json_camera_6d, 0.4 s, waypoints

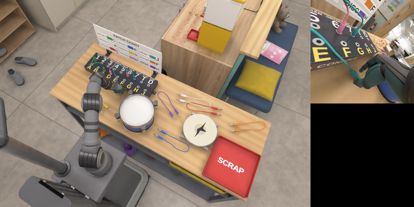R -240 -73 1409, 0 45 89, 100 2 -1, 12, tips 13 22 105, 13 57 105, 5 36 62. Base. Camera 1259, 0 -45 -89
{"arm": {"position": [-0.240, -0.073, 1.409], "rotation": [0.024, -0.893, 0.449, 1.000, 0.021, -0.012], "gripper": 0.012, "thumb": [0.013, 0.022, 0.105], "index": [0.013, 0.057, 0.105], "middle": [0.005, 0.036, 0.062]}, "base": [0.000, 0.000, 0.000]}

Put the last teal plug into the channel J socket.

{"arm": {"position": [-0.241, -0.069, 1.418], "rotation": [0.019, -0.895, 0.446, 1.000, 0.017, -0.009], "gripper": 0.012, "thumb": [0.013, 0.022, 0.105], "index": [0.012, 0.056, 0.105], "middle": [0.005, 0.036, 0.062]}, "base": [0.000, 0.000, 0.000]}
